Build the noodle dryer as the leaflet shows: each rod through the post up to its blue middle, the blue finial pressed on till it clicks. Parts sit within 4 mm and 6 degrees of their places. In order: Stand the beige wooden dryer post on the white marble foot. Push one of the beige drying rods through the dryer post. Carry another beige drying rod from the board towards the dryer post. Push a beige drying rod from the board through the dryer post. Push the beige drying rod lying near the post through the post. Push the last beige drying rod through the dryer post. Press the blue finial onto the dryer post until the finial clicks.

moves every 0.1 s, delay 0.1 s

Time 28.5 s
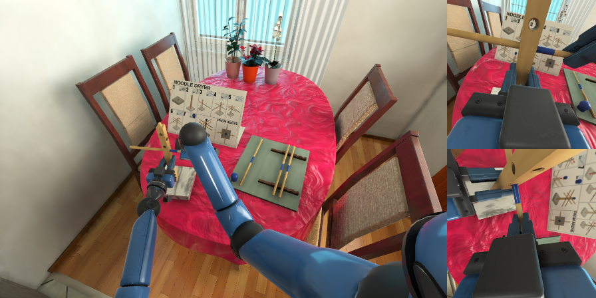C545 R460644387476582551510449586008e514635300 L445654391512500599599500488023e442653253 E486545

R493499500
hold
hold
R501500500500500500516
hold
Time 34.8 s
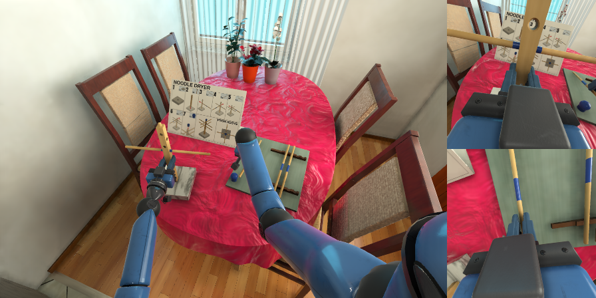C545 R523673402510594533591504459006e535638307 L445654391512500599599500488023e442653253 E486545

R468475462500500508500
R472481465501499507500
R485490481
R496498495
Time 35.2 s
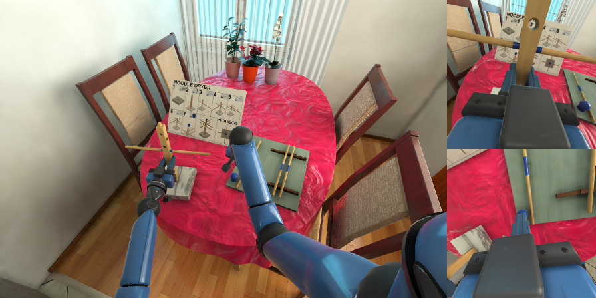C545 R513664389501594535591513460000e533643299 L445654391512500599599500488023e442653253 E486545

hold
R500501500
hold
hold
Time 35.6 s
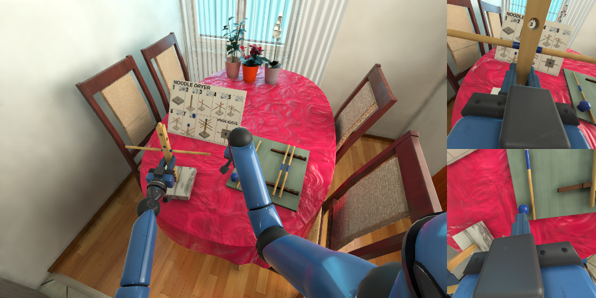C545 R512665389501594534591513460000e533643299 L445654391512500599599500488023e442653253 E486545

R506509506500501498528
R513519515500501495500
R519528521499501493500
R523533524499502492500
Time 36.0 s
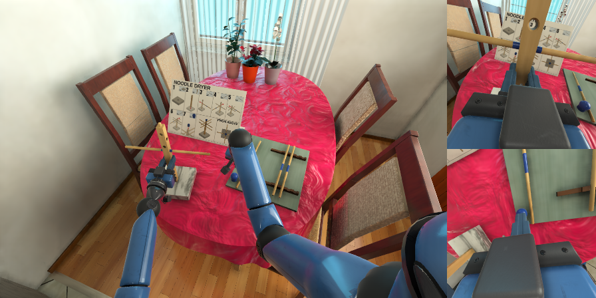C545 R516670393506594534591509459000e534641302 L445654391512500599599500488023e442653253 E486545

R519529520500502494500
R512520513500501496500
R507511506500500497500 L500499499
hold
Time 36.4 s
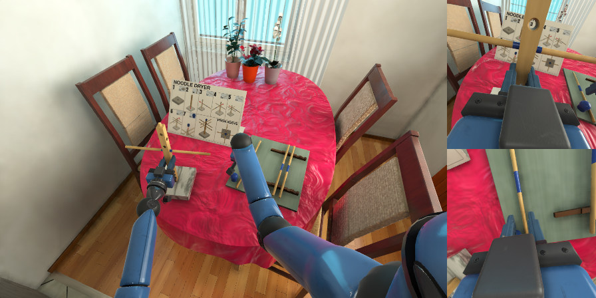C545 R523682401515594532590500457028e534639305 L445654391512500599599500488023e442653253 E486545

hold
hold
R501509503
R502519506501500500500
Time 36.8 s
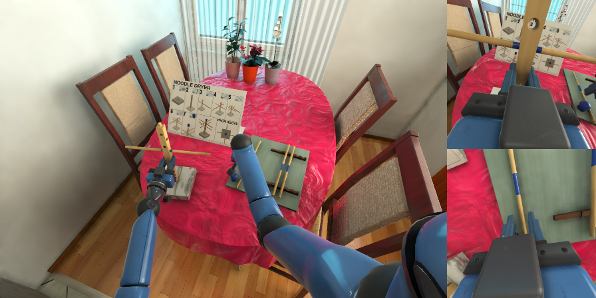C545 R524683401515593532590500457028e534639306 L445654391512500599599500488023e442653253 E486545

R503520507
R503517506
R502510503
hold
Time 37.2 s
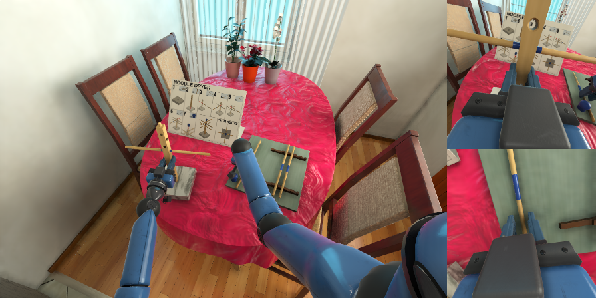C545 R525691404516593533590500457028e535638307 L445654391512500599599500488023e442653253 E486545

hold
hold
R500500500500500500472
hold
hold
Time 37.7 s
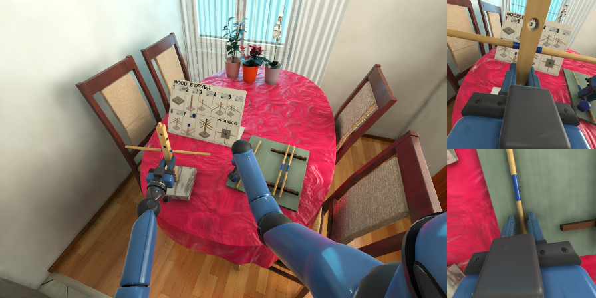C545 R525691404516593533590500457028e535638307 L445654391512500599599500488023e442653253 E486545

hold
hold
hold
hold
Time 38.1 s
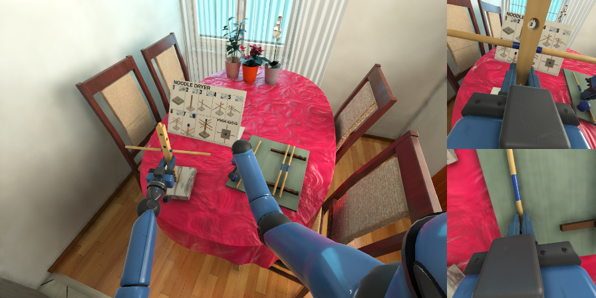C545 R525691404516593533590500457008e535638307 L445654391512500599599500488023e442653253 E486545

hold
R500487500
R499473499
R495462495500501502500
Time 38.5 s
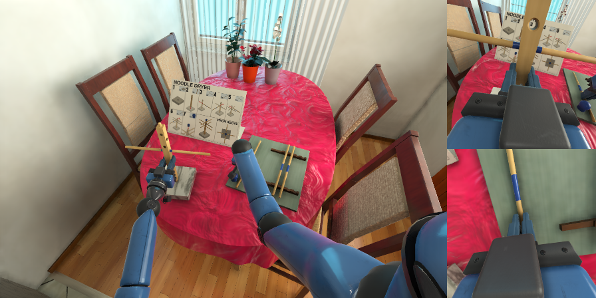C545 R525687404515593533590500457008e534637307 L445654391512500599599500488023e442653253 E486545

R489457487500501504500
R478459474500500507500
R467465462500499510500
R462471456500499510500
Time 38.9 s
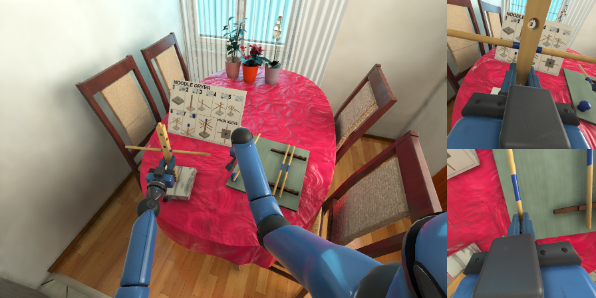C545 R517670396508594534590508457008e533641302 L445654391512500599599500488023e442653253 E486545

R461475453501498509500
R461479451502497510500
R460484449502497510500
R460489447501497511500
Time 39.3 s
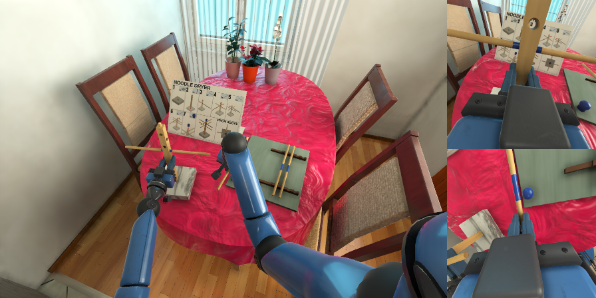C545 R500659375493593536589523460008e531648289 L445654391512500599599500488023e442653253 E486545

R460491446500497512500
R460492446499497512500
R460492446498497512500
R460489446498497512500
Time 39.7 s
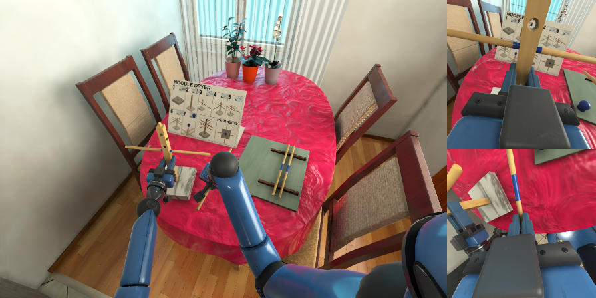C545 R483655351476590536585538464008e531653276 L445654391512500599599500488023e442653253 E486545

R460484447499497511500
R461477451501497510500
R460471455504496509500
R458466463508495507500
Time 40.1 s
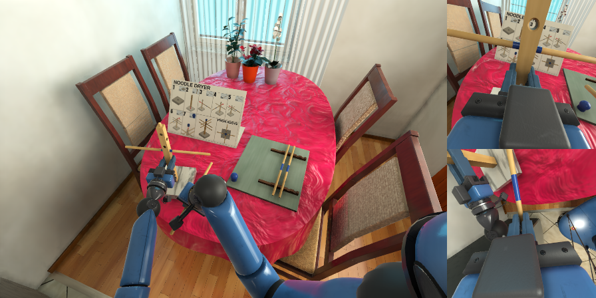C545 R466647329460585536580551468008e529654269 L445654391512500599599500488023e442653253 E486545

R456463472511494504500
R452471489510493499500
R452484505507492495500
R463495513503493493500
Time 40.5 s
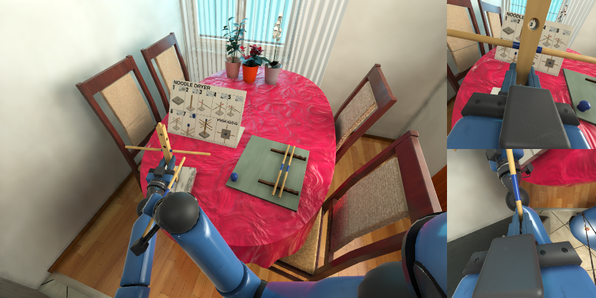C545 R445633321455578543581556483008e514649271 L445654391512500599599500488023e442653253 E486545

R477502513501494494500
R490502508500497497500
R498500503500499499500
hold
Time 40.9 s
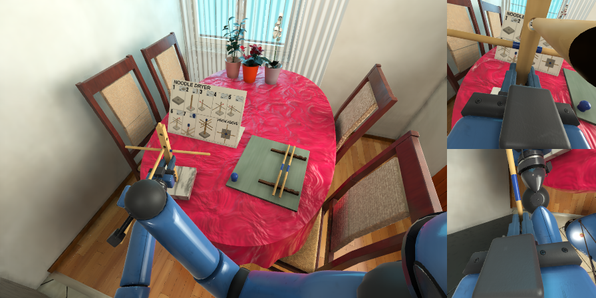C545 R437633325458581541586550490008e508645274 L445654391512500599599500488023e442653253 E486545

hold
R508499510500503501500
R517497522500505502500
R527495534499507502500
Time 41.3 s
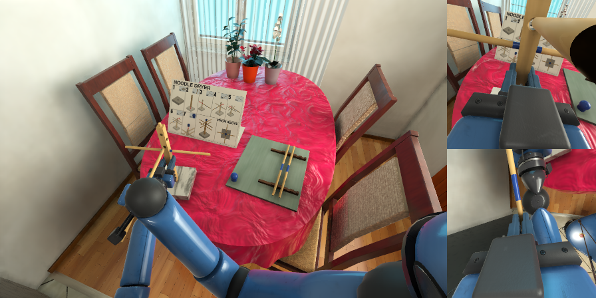C545 R439633328458580542585551488008e510645276 L445654391512500599599500488023e442653254 E486545

R538496546500510501500
R547502554500513499500
R550509553499511498500
R548516542497506496500
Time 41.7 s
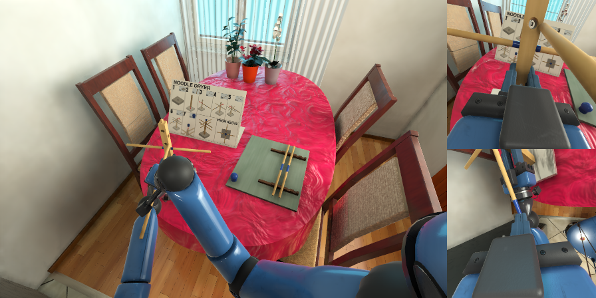C545 R455633346462581544583551478000e517645284 L445653391512499599599500488023e442653252 E486545

R538516528498503496500
R518507512
hold
R499499498500500499500
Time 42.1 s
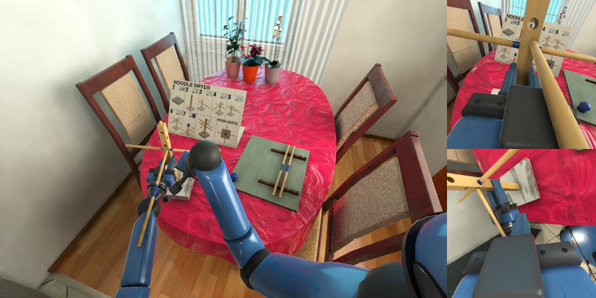C545 R468638356466583543584548474000e521646286 L445653391512499599599501488023e442653252 E486545

hold
hold
L501499499500500500500
hold
